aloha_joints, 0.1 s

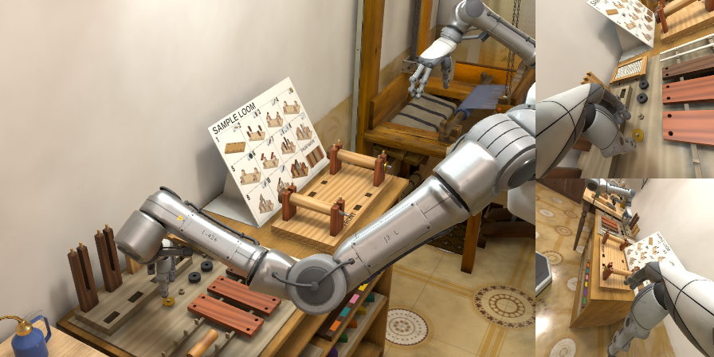R joints 48 51 -19 96 95 -93 -39, 648 -269 1003, 0 0 -100, 13 99 0, 104, tips 9 -10 133, 26 112 135, 6 113 135, -10 43 72. L joints 17 50 24 70 67 -88 -56, 543 680 820, 0 0 -100, -84 54 0, 33, tips 15 -26 134, 25 -76 136, 7 -76 135, -11 -43 71. Torso joints 707. Base. Camera -424 1069 1678, 71 -49 -51, -58 -82 -2
[0.302, 0.864, 0.426, 1.214, 1.174, -1.540, -0.971, 0.32, 0.015, -0.026, 0.134, 0.025, -0.076, 0.136, 0.007, -0.076, 0.135, -0.011, -0.043, 0.071, 0.841, 0.884, -0.338, 1.675, 1.650, -1.620, -0.679, 1.00, 0.009, -0.010, 0.133, 0.026, 0.112, 0.135, 0.006, 0.113, 0.135, -0.010, 0.043, 0.072, 0.707, 0.000, 0.000, 0.000]

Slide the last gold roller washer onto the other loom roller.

[0.302, 0.856, 0.419, 1.189, 1.171, -1.520, -0.994, 0.32, 0.014, -0.026, 0.134, 0.025, -0.076, 0.136, 0.007, -0.076, 0.135, -0.011, -0.043, 0.071, 0.841, 0.883, -0.339, 1.674, 1.650, -1.620, -0.679, 1.00, 0.009, -0.010, 0.133, 0.026, 0.112, 0.135, 0.007, 0.113, 0.135, -0.010, 0.043, 0.071, 0.707, 0.000, 0.000, 0.000]
